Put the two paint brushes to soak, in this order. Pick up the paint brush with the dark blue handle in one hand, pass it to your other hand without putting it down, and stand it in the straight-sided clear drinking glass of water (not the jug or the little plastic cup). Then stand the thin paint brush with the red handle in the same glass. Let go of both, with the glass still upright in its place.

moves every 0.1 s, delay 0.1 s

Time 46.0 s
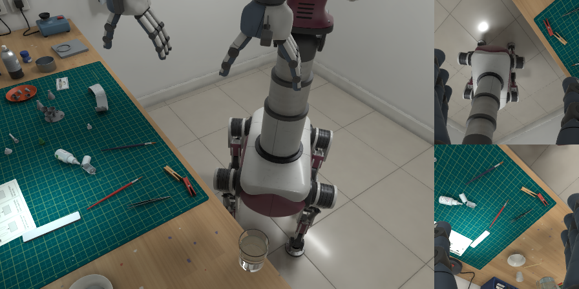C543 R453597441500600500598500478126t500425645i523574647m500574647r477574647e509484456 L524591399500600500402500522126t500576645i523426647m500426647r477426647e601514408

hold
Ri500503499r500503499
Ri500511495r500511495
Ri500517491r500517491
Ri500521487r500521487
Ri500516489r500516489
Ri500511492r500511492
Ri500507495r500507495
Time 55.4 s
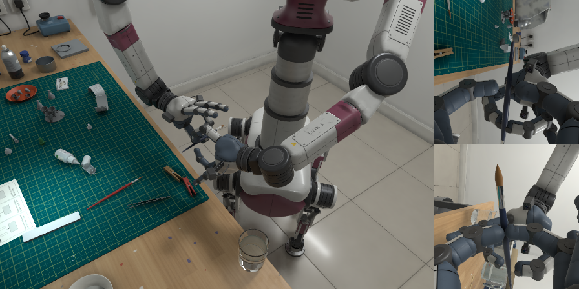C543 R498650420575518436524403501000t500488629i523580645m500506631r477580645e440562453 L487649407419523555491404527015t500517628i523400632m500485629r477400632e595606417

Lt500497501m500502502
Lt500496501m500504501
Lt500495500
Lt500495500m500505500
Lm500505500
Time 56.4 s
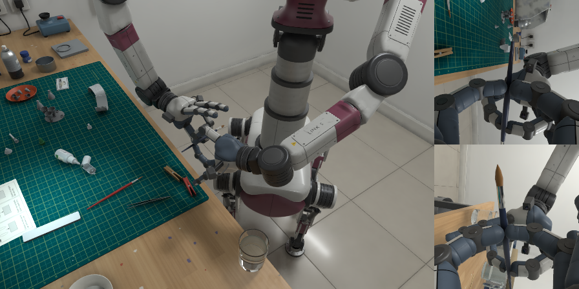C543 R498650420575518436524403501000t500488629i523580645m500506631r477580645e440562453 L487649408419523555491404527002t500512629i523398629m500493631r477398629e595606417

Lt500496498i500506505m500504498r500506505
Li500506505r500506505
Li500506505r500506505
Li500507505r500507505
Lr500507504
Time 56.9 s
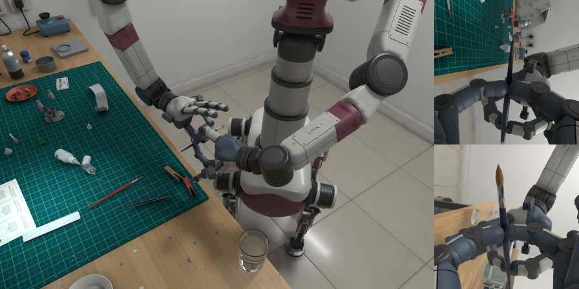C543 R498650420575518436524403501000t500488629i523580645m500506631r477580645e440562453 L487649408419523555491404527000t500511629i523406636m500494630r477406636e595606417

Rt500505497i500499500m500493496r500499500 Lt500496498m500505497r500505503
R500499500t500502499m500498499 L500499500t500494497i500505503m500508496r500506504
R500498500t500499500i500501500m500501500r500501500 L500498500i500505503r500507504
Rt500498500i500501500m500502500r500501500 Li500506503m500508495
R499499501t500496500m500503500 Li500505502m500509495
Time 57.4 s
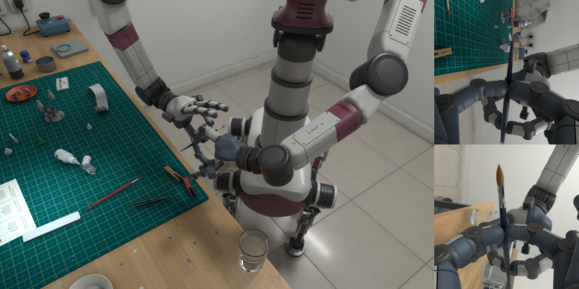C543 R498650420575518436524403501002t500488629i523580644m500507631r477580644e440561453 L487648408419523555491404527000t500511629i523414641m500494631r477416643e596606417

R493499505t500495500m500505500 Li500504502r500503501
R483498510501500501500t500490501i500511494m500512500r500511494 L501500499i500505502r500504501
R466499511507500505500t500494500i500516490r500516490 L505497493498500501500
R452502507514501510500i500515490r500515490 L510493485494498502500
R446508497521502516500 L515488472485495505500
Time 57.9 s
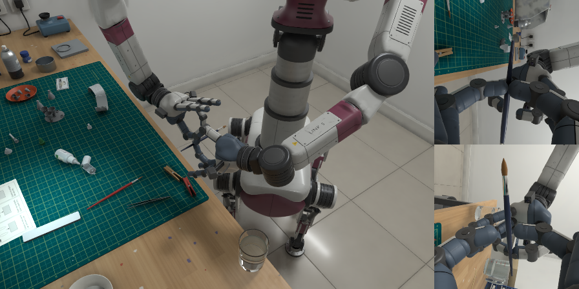C543 R488650424574526438528404494021t500480629i523592638m500518631r477592638e438554455 L488648406419523554492405529000t500511629i523421644m500494631r477422645e598605415

R445512487525504521500i500505496r500505496 L518483460476492507500
R448515479528506524500i500504497m500500499r500504497 L518480455469492508500e538490483
R451516475528507525500i500504497r500504497 L516480455467492507500e534487485
R453518472527507525500i500504497r500504497 L514481456466492505500e529488488
R453519469526508525500i500504496r500504496 L513481456466492503500
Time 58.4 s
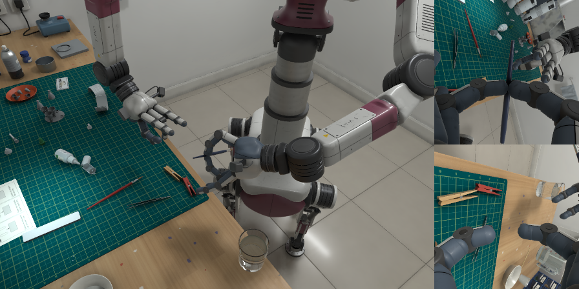C543 R460658417550575456557434451023t500479629i523598633m500519630r477598633e454537440 L496639384410533528496429570000t500511629i523422645m500494631r477422644e616600407

R454522468524508525500r500504496 L512481456465492501500
R454525467521508523500i500503497r500503497 L512482455465493499500
R455529467516506519500 L512485455466493496500
R457532468511504514500 L512489455468494495500
R464533474506503508500 L510498460474495495500
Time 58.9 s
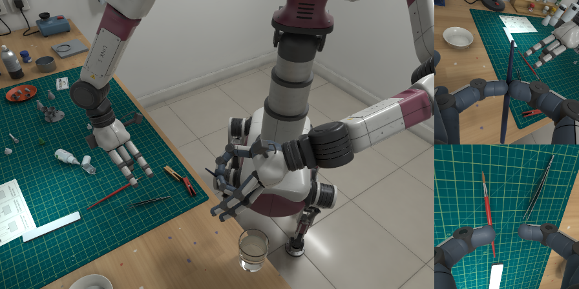C543 R434671401514598486566480427023t500479629i523602629m500519630r477602629e474556426 L502630359409540493485485598000t500511629i523422645m500494631r477422644e624592402

R473530480 L508507467481496495500
R482522488 L505512481490498497500
R490514493 L502512493
R497507497 L501509499
R500503499
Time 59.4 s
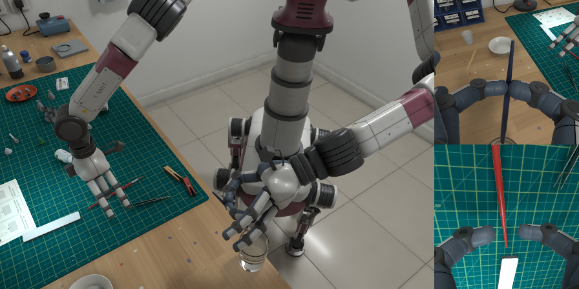C543 R423682394510599490565486425023t500479629i523602629m500519630r477602629e470572430 L505634347411541480482509598000t500511629i523422645m500494631r477422644e622594403

hold
hold
L499504501
L499510501
L501520500
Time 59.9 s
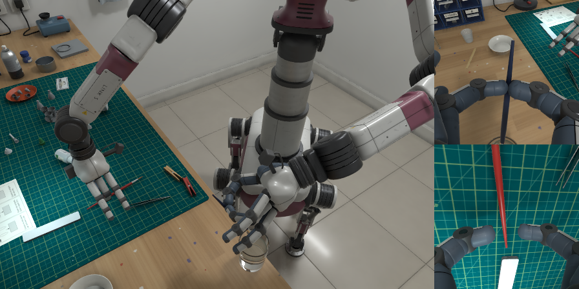C543 R423682394509599489565486425023t500479629i523602629m500519630r477602629e470572430 L505636347411541480481508598000t500511629i523422645m500494631r477422644e621595403

L503528500
L506532501
L507532501
L506531500
L505528500
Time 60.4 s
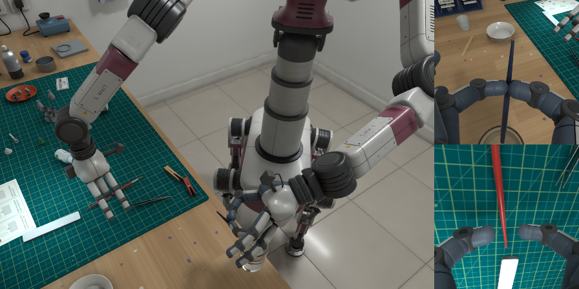C543 R423682394509599489565486425023t500479629i523602629m500519630r477602629e470572430 L508652348411541480482508598000t500511629i523422645m500494631r477422644e616605410

L504521500
L503514500
L501508500
L501503500
hold
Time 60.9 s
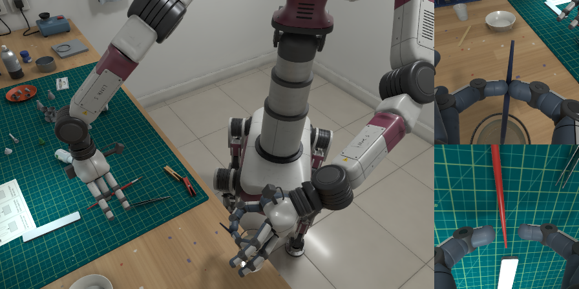C543 R423683394509599489565486425023t500479629i523602629m500519630r477602629e470572430 L509658348411541480482508598000t500511629i523422645m500494631r477422644e613608413

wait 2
Lt500497498m500505497
L501500500t500499500m500501500
Lt500502500m500498500
L502499500t500503500m500497500
L507494501t500505500m500495500
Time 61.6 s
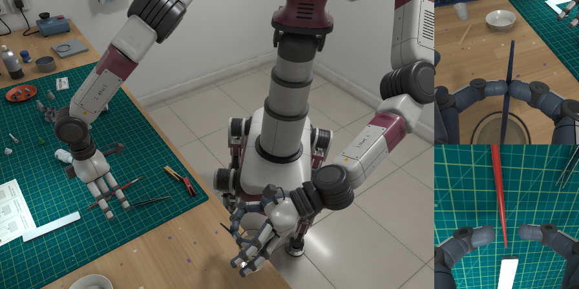C543 R423683394509599489565486425023t500479629i523602629m500519630r477602629e470572430 L509658348411541480481508598001t500512629i523422645m500493631r477422644e614609413

L514485501t500511500i500489494m500488500r500489495
L522468495t500508500i500486492r500482490
L526452486i500483490r500485491
L521442475i500486491r500488491e525465479
L513439467i500490492r500491493
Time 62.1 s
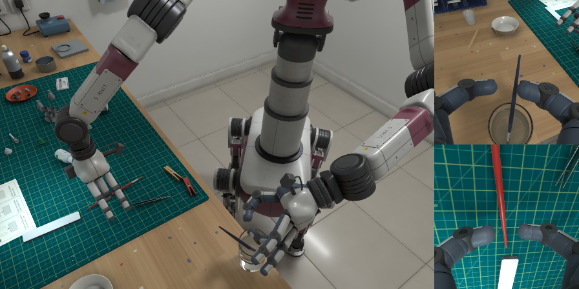C543 R423682394509599489565486425023t500479629i523602629m500519630r477602629e470572430 L519643344411541479481508598022t500521629i523406636m500481631r477406636e630599406

L506438463i500494495
L503441462
L502448466r500498498
L502458472r500498499
L501471481
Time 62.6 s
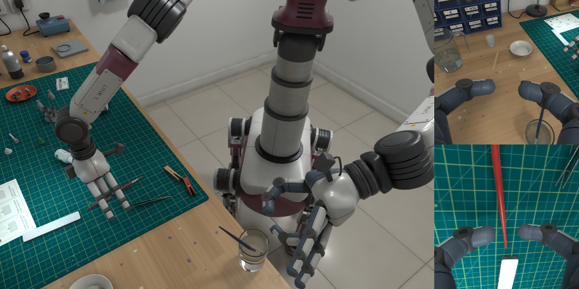C543 R423683394509599489565486425023t500479629i523602629m500519630r477602629e470572430 L522613325411541480482508598023t500521629i523398629m500481631r477399630e623582398

L501482488
L500492494
hold
hold
hold
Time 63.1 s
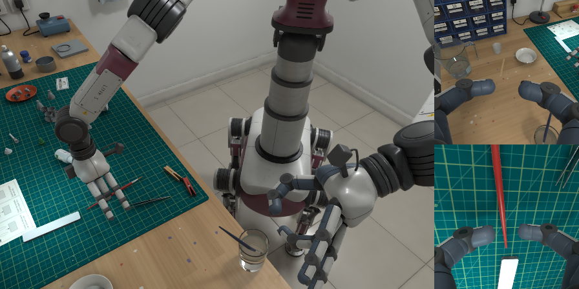C543 R423683394509599489565486425023t500479629i523602629m500519630r477602629e470572430 L522606321411541480481508598023t500522629i523398629m500481631r477397629e620579397

R500501500
R500506500
R500512500
R500515500t500502499i500498502m500497499r500498502
R500514500t500502500i500501500m500498500r500501500
R500510500i500499501m500497499r500499501
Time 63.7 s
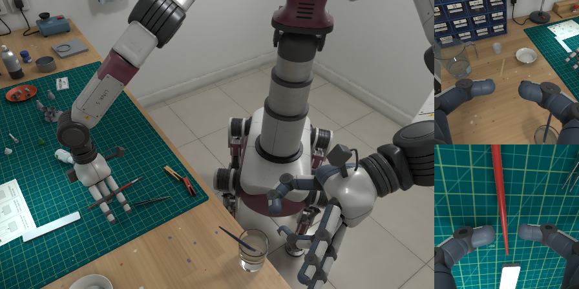C543 R423687394509599490565486425021t500480628i523602630m500518630r477602630e469578432 L522607321411541480481508598023t500522629i523398629m500481631r477397629e620579397

R500506500t500502501i500500499m500498501r500500499
R500504500t500503501m500496501
R500502500t500503501m500496501
Rt500503501m500495500
R501501499t500503501m500495500
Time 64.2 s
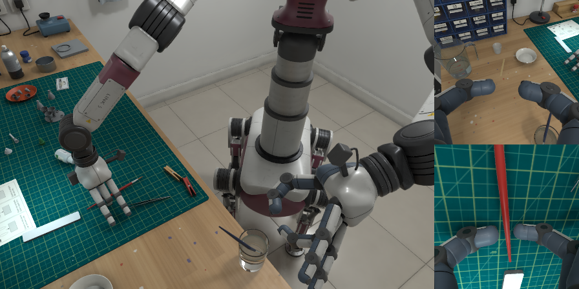C543 R423689394509599490565486425012t500484628i523598633m500514631r477598633e469579432 L522606321411541480481508598023t500522629i523398629m500481631r477397629e620579397

Rt500503501m500495500
Rt500503501m500495500
R501501500t500503501m500495500
Rt500503501m500495500
Rt500504501m500497500
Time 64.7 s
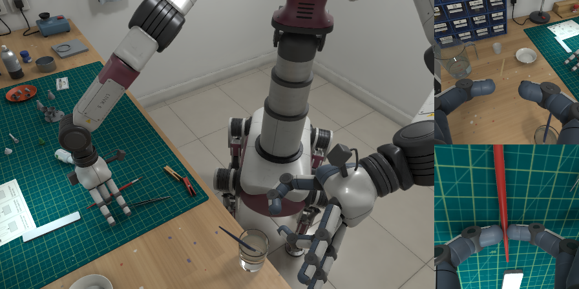C543 R423689394509599490565486425001t500488629i523598633m500506631r477598633e469579432 L522606321411541480481508598023t500522629i523398629m500481631r477397629e620579397

Rt500499500m500499499
Rt500501499i500503497m500496497r500503497
Rt500502498i500499500m500494496r500499500
R500500500i500497502r500497502
Ri500497502r500497502
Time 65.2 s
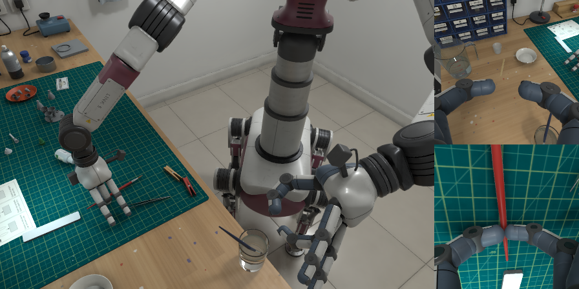C543 R423689394509599489565486425000t500488628i523595635m500505631r477595635e469579432 L522606321411541480481508598023t500522629i523398629m500481631r477397629e620579397

Ri500499501r500499501
Ri500501500r500501500
R500499500t500503498m500494496
R500494500t500505497i500499500m500491495r500499500
R501487500i500497502r500497502
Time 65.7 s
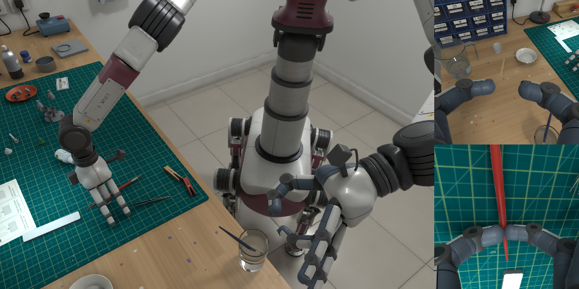C543 R423688394509599489565486425000t500488629i523591638m500505630r477591638e469578432 L522606321411541480481508598023t500522629i523398629m500481631r477397629e620579397

R502475499i500495503r500495503
R506463498500499500500i500494504r500494504
R516453494500498500500
R526447491499497499500
R536447487496492497500
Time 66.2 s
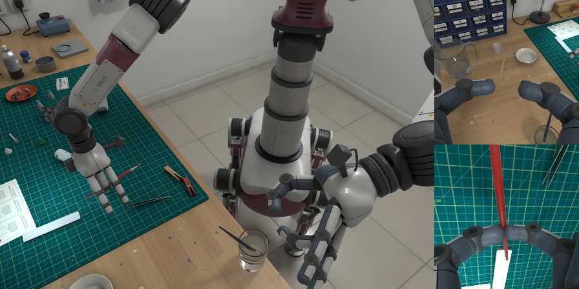C543 R428671392509599489566485426000t500488629i523585642m500505631r477585642e477557425 L521606321411541480481508598023t500522629i523398629m500481631r477397629e620579397

R544452484493486494500e519447497
R550459482490481493500e514451502
R553464481487477492500
R556469480484474492500
R558474479481473493500
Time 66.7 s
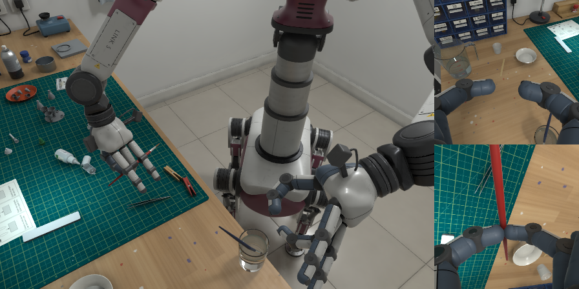C543 R452648383524594476583467454000t500488629i523584643m500505631r477584643e484533425 L522606321411541480481508598023t500522629i523398629m500481631r477397629e620579397

R560478479478472493500
R561481479475472494500
R560483478473472495500e486490508
R560484478471473496500
R559485478469475497500
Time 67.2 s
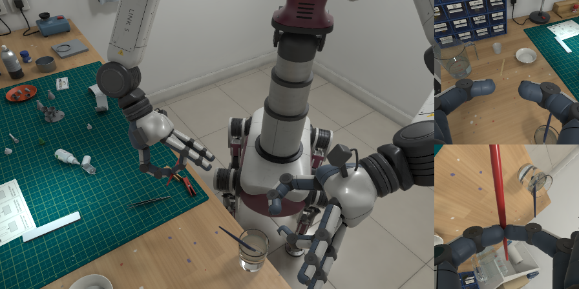C543 R484637371548576457587454517000t500488629i523584643m500505631r477584643e480525429 L522606321411541480481508598023t500522629i523398629m500481631r477397629e620579397

R559486479467478499500
R558488479466480500500
R557490480465481501500
R555492479464484501500
R553496480464486501500
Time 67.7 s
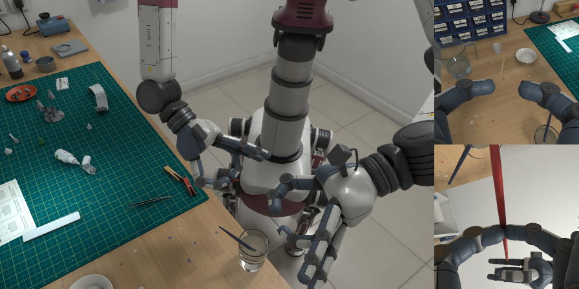C543 R515630359567546442571482569000t500488629i523584643m500505631r477584643e479533427 L522606321411541480481508598023t500522629i523398629m500481631r477397629e620579397

R547502483468490502500
R538507486474493502500
R522511492484497501500
R508513497493499500500
R501509499
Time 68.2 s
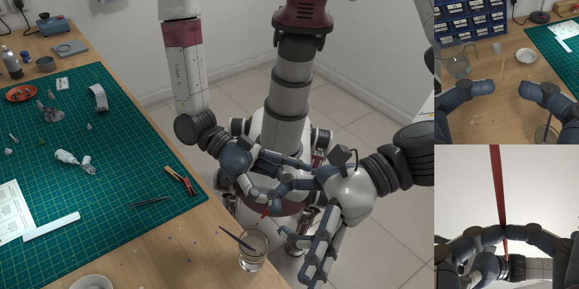C543 R534632352575523437560518578000t500488629i523584643m500505631r477584643e484548423 L522607321411541480481508598023t500522629i523398629m500481631r477397629e620579397

hold
hold
hold
R499505501
R498511501
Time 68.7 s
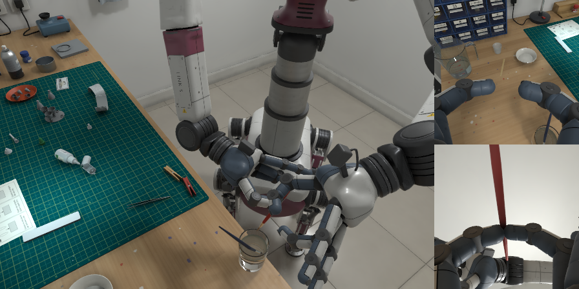C543 R534634352575522437560518578000t500488629i523584643m500505631r477584643e484549423 L522606321411541480481508598023t500522629i523398629m500481631r477397629e620579397

R497520501
R496526500
R495530500
R495530500
R495528501
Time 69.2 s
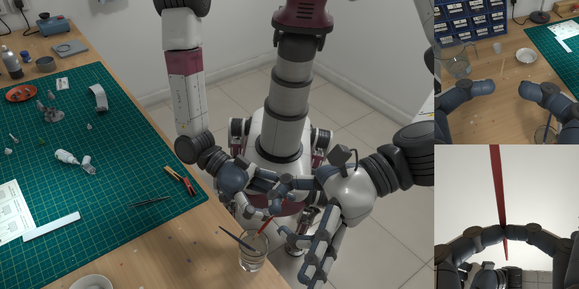C543 R532647352575522437560518578000t500488629i523584643m500505631r477584643e485563423 L522606321411541480481508598023t500522629i523398629m500481631r477397629e620579397

R496525500
R497521500
R497516500
R498511500
R499506500t500506496i500501499m500492496r500501499
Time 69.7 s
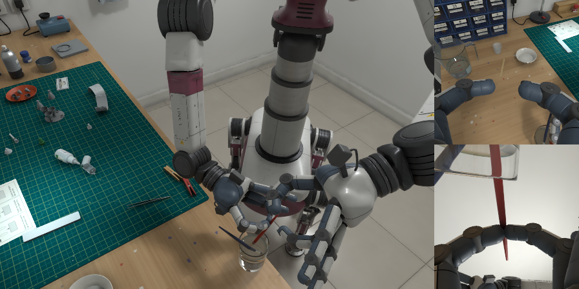C543 R530657352575522437560518578000t500488629i523584643m500505631r477584643e486573424 L522606321411541480481508598023t500522629i523398629m500481631r477397629e620579397

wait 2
Ri500498501r500498501
hold
R500501500t500505497m500494496
R499501500t500502499i500501500m500498499r500501500
Rt500499500i500502499m500501500r500502499
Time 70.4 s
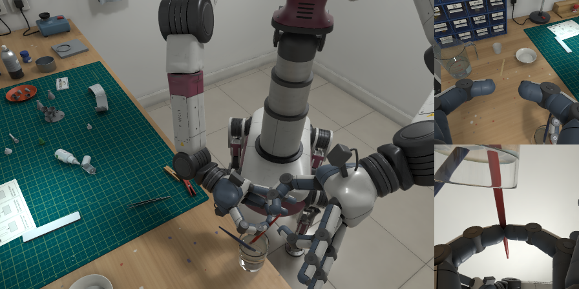C543 R530658352575522437560518578000t500488629i523583643m500505631r477583643e486574424 L522606321411541480481508598023t500522629i523398629m500481631r477397629e620579397

Rt500498500m500502500
R498499501t500496500m500503500
R493495506t500495500m500505500
R485491513t500490500i500509494m500513500r500509494e485486501
R473485524t500493500i500511493r500511493e473476504
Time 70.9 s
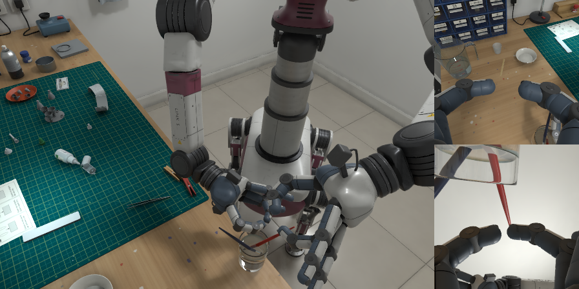C543 R527656355574522437560518578011t500483629i523586641m500511631r477586641e483571424 L522606321411541480481508598023t500522629i523398629m500481631r477397629e620579397

R464480533t500496500i500511492r500511492
R465481536i500509493r500509493
R471486533i500504497r500504497
R480491524
R488495515i500504497r500504497
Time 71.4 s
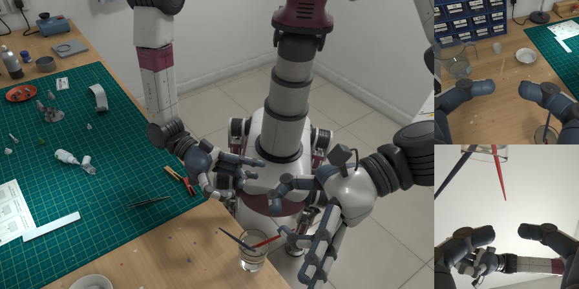C543 R512648371574522437561518577023t500479629i523598633m500519631r477598633e470558428 L522606321411541480481508598023t500522629i523398629m500481631r477397629e620579397

R494497507i500504496r500504496
R498499502
Ri500504497r500504497
hold
hold
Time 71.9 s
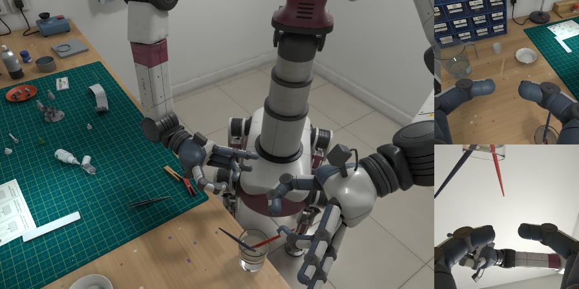C543 R510647373575522437560518578023t500479629i523601630m500520631r477601630e468557429 L522606321411541480481508598023t500522629i523398629m500481631r477397629e620579397

Ri500501499r500501499
hold
hold
hold
hold
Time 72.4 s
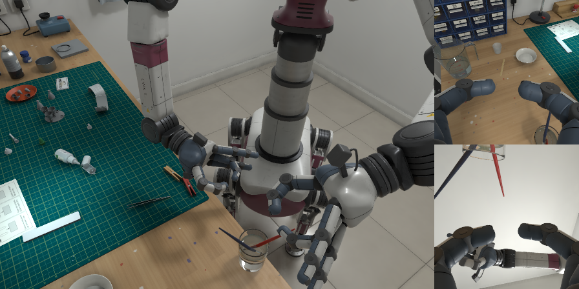C543 R510647373575522437560518578023t500479629i523602629m500520631r477602629e468557429 L522606321411541480481508598023t500522629i523398629m500481631r477397629e620579397

hold
hold
hold
hold
hold
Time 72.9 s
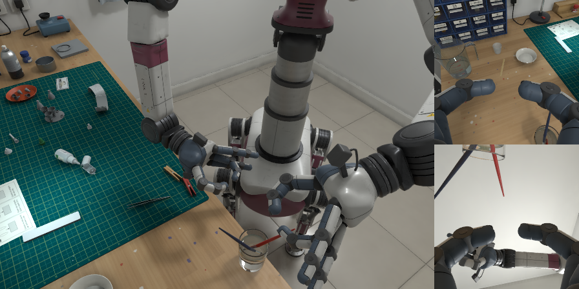C543 R510647373575522437560518578023t500479629i523602629m500520631r477602629e468557429 L522606321411541480481508598023t500522629i523398629m500481631r477397629e620579397

done
